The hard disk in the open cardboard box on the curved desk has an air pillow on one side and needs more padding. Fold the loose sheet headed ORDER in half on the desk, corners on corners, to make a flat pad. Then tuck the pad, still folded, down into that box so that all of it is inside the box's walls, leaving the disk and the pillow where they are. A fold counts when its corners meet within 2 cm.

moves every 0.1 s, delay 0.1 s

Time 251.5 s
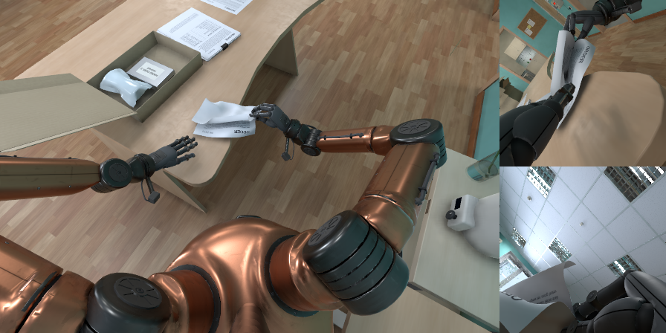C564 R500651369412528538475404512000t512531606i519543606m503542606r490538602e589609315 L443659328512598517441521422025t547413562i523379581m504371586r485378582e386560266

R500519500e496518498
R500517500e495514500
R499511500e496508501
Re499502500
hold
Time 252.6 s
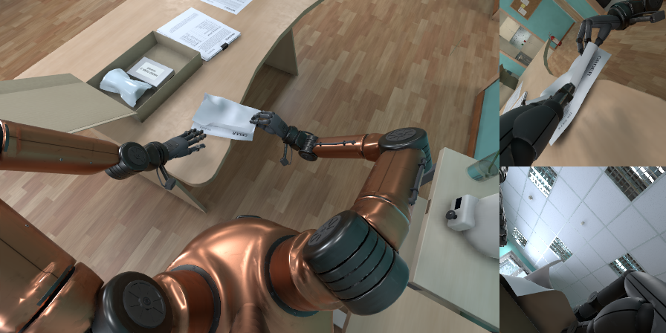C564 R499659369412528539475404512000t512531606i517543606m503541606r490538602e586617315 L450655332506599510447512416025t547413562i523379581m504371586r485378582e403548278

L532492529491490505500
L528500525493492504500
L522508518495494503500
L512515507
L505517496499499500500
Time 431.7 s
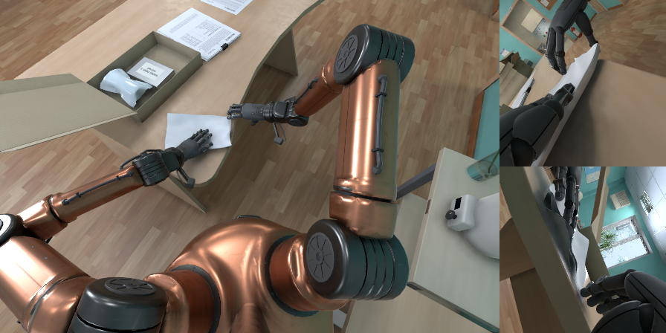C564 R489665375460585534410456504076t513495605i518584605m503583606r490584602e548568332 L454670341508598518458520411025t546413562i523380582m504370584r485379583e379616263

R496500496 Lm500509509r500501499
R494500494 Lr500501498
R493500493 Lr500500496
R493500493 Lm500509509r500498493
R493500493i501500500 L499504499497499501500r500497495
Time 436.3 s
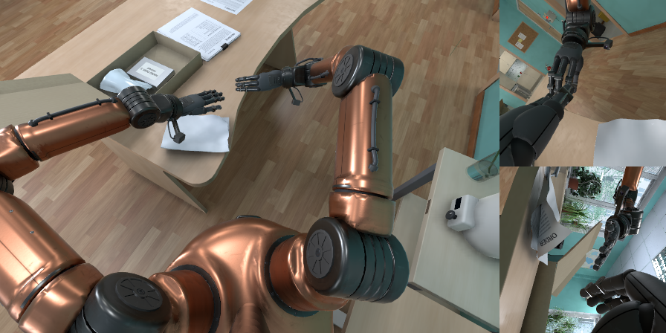C564 R495643393426550544434457438076t513495605i517584606m503583606r490584602e551579334 L462640358514598515433520429025t546413562i523380581m504371586r485378582e387582280

R500499500
hold
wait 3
L499500499
hold
hold
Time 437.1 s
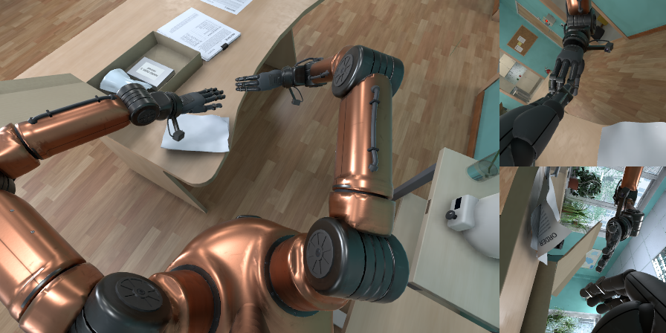C564 R495643393426550544434457438076t513495605i517584606m503583606r490584602e551579334 L462640359514598515432521429025t546413562i523380581m504371586r485378582e387582280

hold
Lt503502501i499501502
Lt516516510i498508509m500505505r500502502
Lt518540525i497517515m500518513r501507507
Lt500564537i496523518m500529517r503519515
Lt464576533i497521513m500529512r504525516
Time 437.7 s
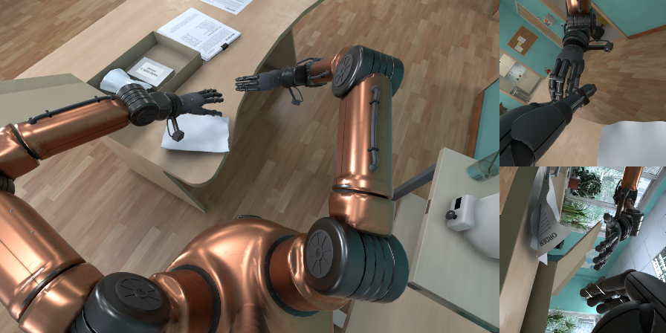C564 R495643393426550544434457438076t513495605i517584606m503583606r490584602e551579334 L462640359514598515432521429032t561428572i521387590m504378592r485381585e387582280

Lt454561518m500519506r503522512
Lt464535504i499509504m500511502r501514506
Lt484518497
Lr500503501
Lt494504499
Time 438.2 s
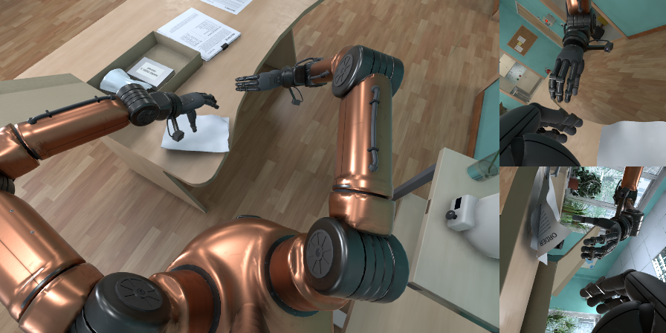C564 R495643393426550544434457438076t513495605i517584606m503583606r490584602e551579334 L462640359514598515432521429081t518508604i518411604m504409605r489409602e387582280

hold
hold
hold
L508501505497496502500t499495501i500508501m500506500r500505500
L515503511495492504500
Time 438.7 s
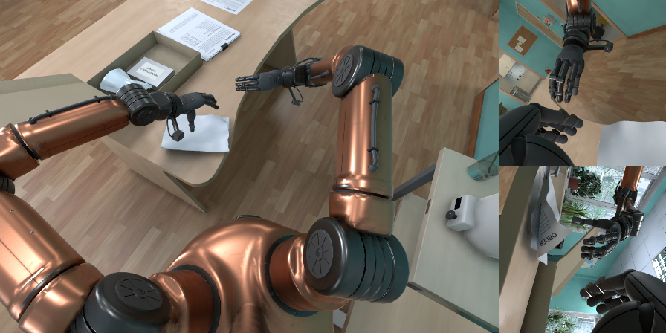C564 R495643393426550544434457438076t513495605i517584606m503583606r490584602e551579334 L462640359514598515433520429081t513511603i518412604m504410605r489410602e387582280

L518503514494489505500t499495501i500507500m500506500r500504500
L517504513494489505500t500493500i500505500m499506500r500504500
L514508510496491504500t500494500i500506500m499506500r500504500
L509512507497494503500t500495500i500506500m500506500r500504500
L504514505497496502500t500494500i500506500m500506500r500504500
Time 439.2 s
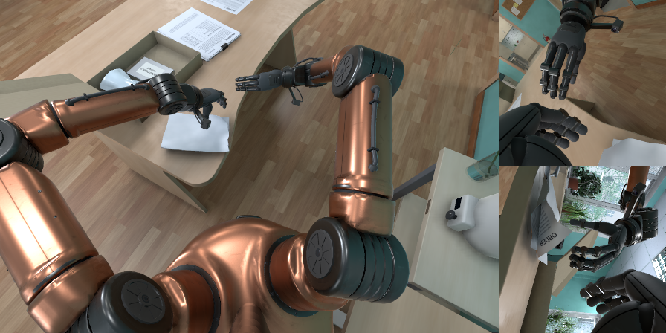C564 R495643393426550544434457438076t513495605i517584606m503583606r490584602e551579334 L470644365504600506445507417066t513501604i518424605m503420605r489418602e398579292

L503514503498498501500t500494500i500506500m500505500r500504500
L502514502499498501500t500494500i500506500m500505500r500504500
L502512501t500495500i500505500m500505500r500505500
L501507500t500495500i500505500m500505500r500505500
Lt500495500i500505500m500505500r500505500
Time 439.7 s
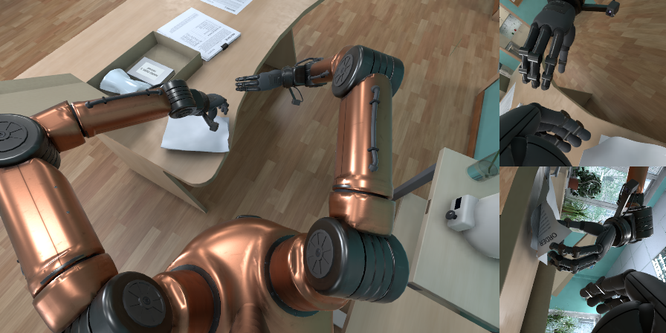C564 R495643393426550544434457438076t513495605i517584606m503583606r490584602e551579334 L472651366502600503449504414050t513493604i517433605m503428605r489425602e401582296

Lt500495500i500505500m500505500r500505500
Lt500495500i500505500m500505500r500505500
Lt500496500i500505500m500505500r500505500
L500500500t500496500i500504500m500505500r500505500
Lt500496500i500504500m500505500r500505500
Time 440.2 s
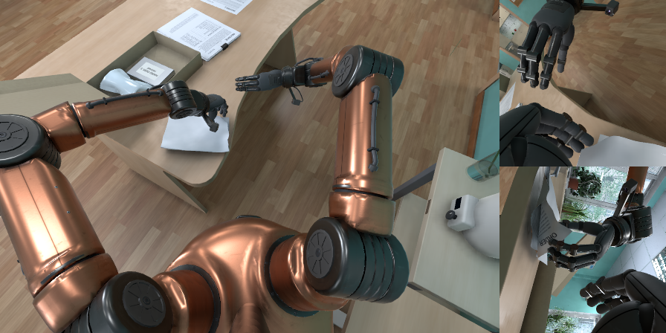C564 R495643393426550544434457438076t513495605i517584606m503583606r490584602e551579334 L472651366502600503449504414035t513486604i517440605m503436605r489432602e401583296

Lt500496500i500504500m500505500r500505500
Lt500496500i500504500m500505500r500505500
Lt500496500i500504500m500505500r500505500
Lt500496500i500504500m500505500r500506500
Lt500496500i500505500m500505500r500505500
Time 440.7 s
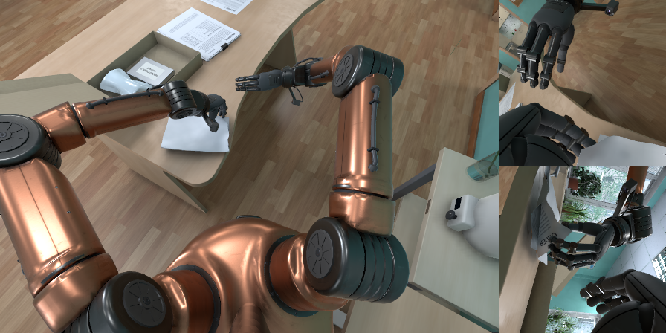C564 R495643393426550544434457438076t513495605i517584606m503583606r490584602e551579334 L472651366502600503449504414023t513480604i517446605m503444605r489440602e401583296

Lt500496500i500505500m500505500r500506500
Lt500495500i500505500m500505500r500506500
Li500505500m500505500r500506500
Lt500495500i500505500m500505500r500506500
Lt500495500i500505500m500505500r500506500
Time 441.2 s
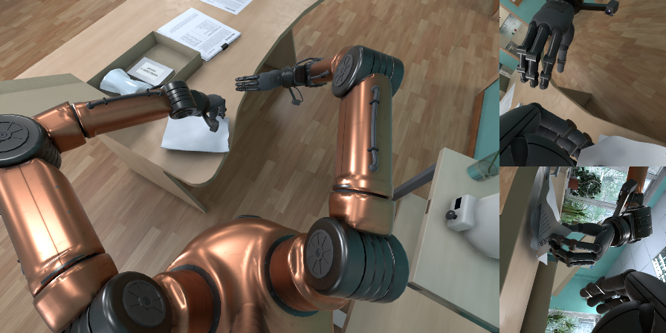C564 R495643393426550544434457438076t513495605i517584606m503583606r490584602e551579334 L472651366502600503449504414009t513474605i517454605m503452605r489449602e401583296

Lt500495500i500505499m500505500r500506500
Lt500495500i500506499m500505500r500506500
Lt500495500m500505500r500506500
Lt500494500i500504499m500505500r500506499
Lt500493500
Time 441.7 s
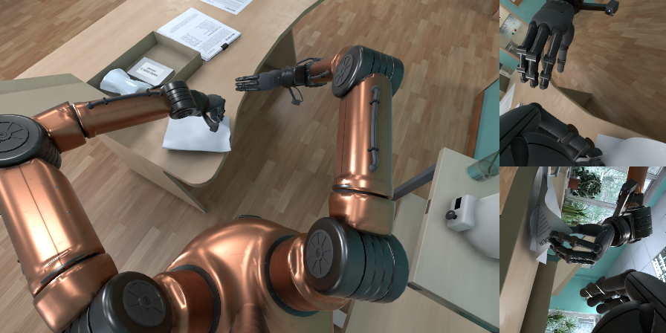C564 R495643393426550544434457438076t513495605i517584606m503583606r490584602e551579334 L472651366502600503449504414000t513470605i518458605m503458606r489458603e401583296

Lt500491499
L500499499t500490497i499505498m500504498
L499494498t501482493i499510496m501507497
L499489498t502475488i498515493m501509495
L500488497t502473488e498494497
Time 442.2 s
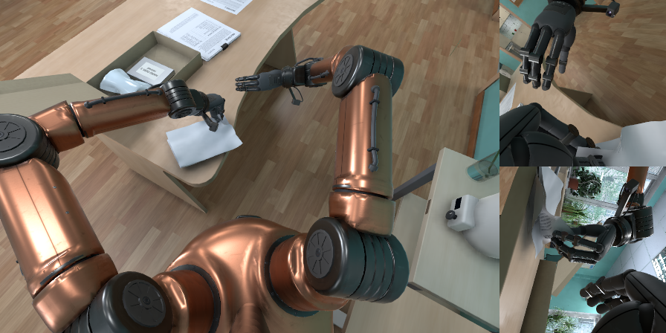C564 R495643393426550544434457438076t513495605i517584606m503583606r490584602e551579334 L472650366502600503449504414000t513468606i519459605m503460606r489461602e401582295

L500488497i497514493e498495497
L499487497e499492497
L499487497e499492497
L500488497e500492498
L500488497e499492497
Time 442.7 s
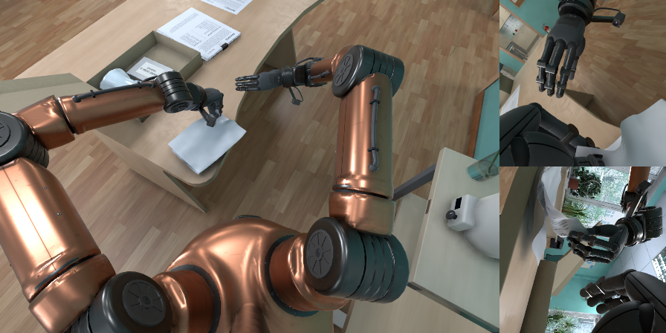C564 R495643393426550544434457438076t513495605i517584606m503583606r490584602e551579334 L471643365502600503449504414000t513467606i518458605m504460606r489461602e400578294

L500492498e500496499
hold
hold
hold
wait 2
R509501495495502503500t500504500i500496500m500496500r500495500 L499501508499505501500
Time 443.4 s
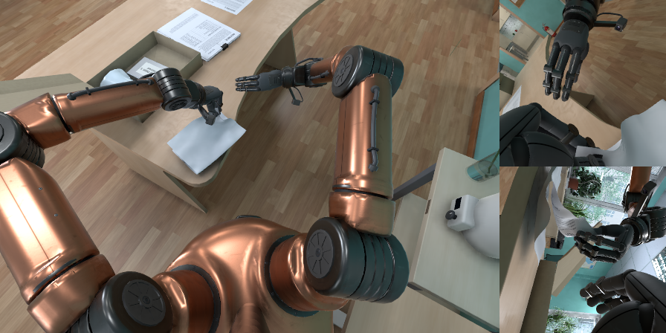C564 R495643393426550544434457438076t513495605i517584606m503583606r490584602e551579334 L471641364502600503449504414000t513467606i518458605m504460606r489461602e400576293

R518502490491505505500t500511500i500489500m500489500r500488500 L498503515498510502500
R525503487489506507500t500511500i500490500m500489500r500488500 L499505518498512502500
R526503485487507507500t500504500i500498500m500501500r500497500 L498505518498511502500
R523503485486507508500t500509500i500496500m500497500r500497500 L498505517498512502500
R519503485487506508500t500502500i500497500m500497500 L499505517498512502500
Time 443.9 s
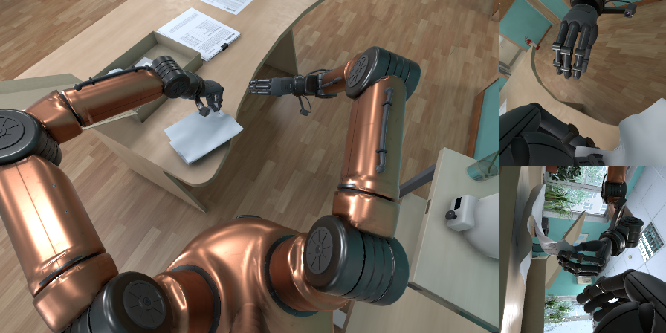C564 R505645388425550543434442453056t513505605i517574606m503574606r490573602e559579332 L470643371499600500436500424000t513467606i518458605m504460606r489461602e403581297

R514503485487506508500i500498499r500498500 L500505516499512502500
R511502486487506508500t500502500i500499500m500499500 L503504513499513501500
R509503486486506507500t501518497i500491499m500495499 L505504510500513500500
R507503486486506507500t500499500i500499500m500499500 L507505508500513500500
R506502486486506508500t500495500 L508504507501512500500
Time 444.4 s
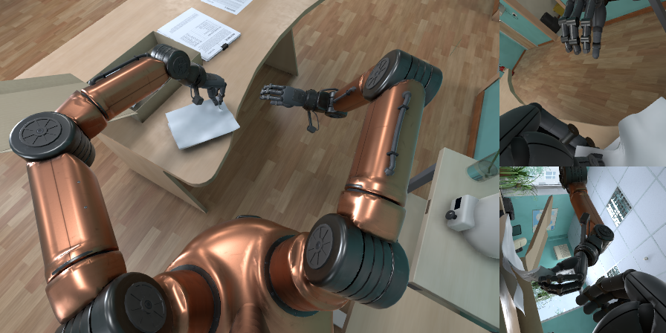C564 R512646380423550539440423478045t513513605i517569605m503571605r490571602e566579329 L471646379497600498419496441000t513467606i518458605m504460606r489461602e411590303

R506502486487506508500 L510504506501512499500
R506503486487506508500m500501500e513502494 L511504506501512498500e517516508
R505503486486505508500 L511504505501512498500
R505502486487505507500 L511505504501512499500
R505501488489505506500 L511505504501511499500
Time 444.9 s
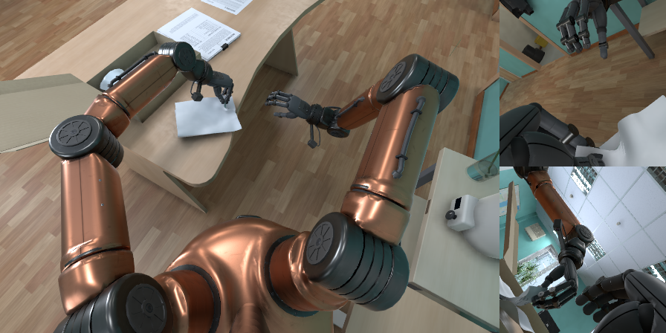C564 R515648372420548535451413507050t513508605i517570605m503571606r490571602e572579327 L477648382499600499408499461000t513467606i518458605m504460606r489461602e419598308

R503501493493503504500 L510505503501509498500
L509505501501507498500
L509505501501506499500
L508505501500506499500
L505503500500504499500
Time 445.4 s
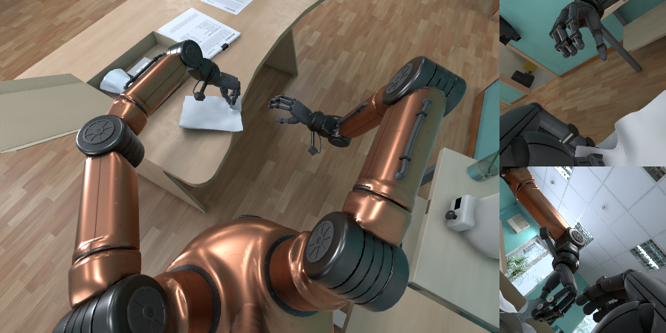C564 R517648369419547534457412519050t513508605i517570605m503571606r490571602e574579326 L482651384502600501403502477000t513467606i518458605m504460606r489461602e428601311

hold
hold
hold
L501499500
Lt501482493i499507497m499501498r499494502
